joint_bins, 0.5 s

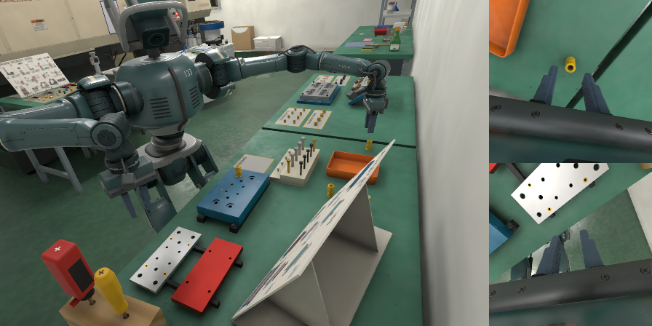R joints 117 66 -113 122 -80 86 -126, 376 -278 138, 0 0 -100, -1 -100 0, 29. L joints 98 58 -109 48 -78 84 -151, 521 557 96, 0 -1 -100, -64 77 -1, 38. Torso joints 353. Base. Camera 963 -400 565, -67 53 -52, 65 75 -9

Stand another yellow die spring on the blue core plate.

128 128 128 128 128 128 128 67 116 123 129 116 132 120 120 87 128 128 128 128
